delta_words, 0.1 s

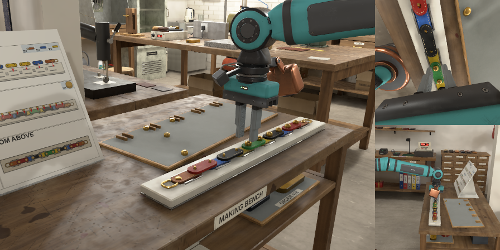R 137 277 773, 0 100 0, -73 0 68, 25. Camera 333, 1 32 95, 100 -2 0

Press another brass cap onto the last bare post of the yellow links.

R left 36 up 7 away 19
